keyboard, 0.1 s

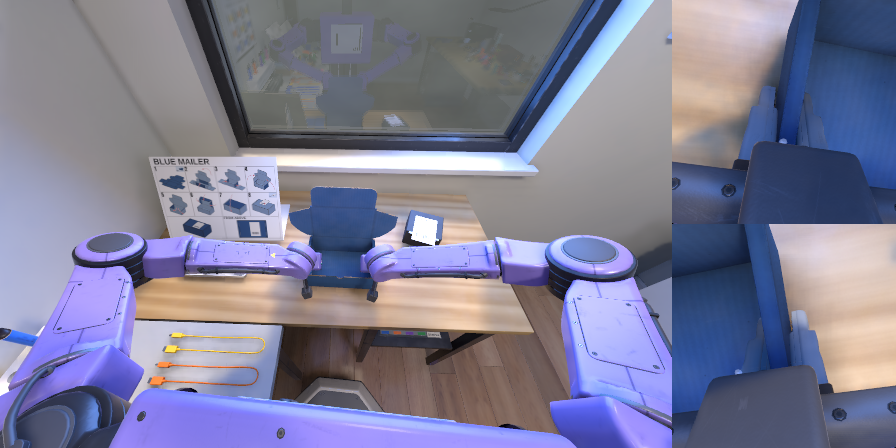R 122 657 378, 3 87 48, 100 -1 -6, 14. L -87 653 389, 2 86 51, 100 0 -5, 15. Base. Head 5 50. Camera 685, 0 76 65, 100 0 0

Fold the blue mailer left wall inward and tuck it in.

R> x2 L> f1 x3
